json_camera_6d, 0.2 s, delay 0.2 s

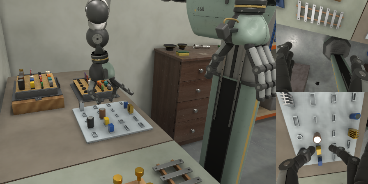R -126 26 863, 5 91 41, 91 -21 37, 30, tips 0 -25 145, 23 101 131, 0 23 147, -23 101 131. L 223 -24 519, -3 93 36, -55 -32 77, 126, tips 0 76 145, 23 -74 147, 0 -74 147, -23 -74 147. Base. Camera 433, 3 -93 -37
{"right": {"position": [-0.126, 0.026, 0.863], "rotation": [-0.420, -0.353, 0.836, 0.906, -0.211, 0.366], "gripper": 0.030, "thumb": [0.000, -0.025, 0.145], "index": [0.023, 0.101, 0.131], "middle": [0.000, 0.023, 0.147], "ring": [-0.023, 0.101, 0.131]}, "left": {"position": [0.223, -0.024, 0.519], "rotation": [-0.836, 0.179, -0.519, -0.548, -0.317, 0.774], "gripper": 0.126, "thumb": [0.000, 0.076, 0.145], "index": [0.023, -0.074, 0.147], "middle": [0.000, -0.074, 0.147], "ring": [-0.023, -0.074, 0.147]}, "base": [0.000, 0.000, 0.000]}

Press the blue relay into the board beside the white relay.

{"right": {"position": [-0.097, 0.076, 0.796], "rotation": [-0.420, -0.351, 0.837, 0.907, -0.201, 0.370], "gripper": 0.030, "thumb": [0.000, -0.025, 0.145], "index": [0.023, 0.103, 0.129], "middle": [0.000, 0.023, 0.147], "ring": [-0.023, 0.103, 0.129]}, "left": {"position": [0.224, -0.024, 0.518], "rotation": [-0.836, 0.179, -0.519, -0.548, -0.316, 0.774], "gripper": 0.126, "thumb": [0.000, 0.076, 0.145], "index": [0.023, -0.074, 0.147], "middle": [0.000, -0.074, 0.147], "ring": [-0.023, -0.074, 0.147]}, "base": [0.000, 0.000, 0.000]}
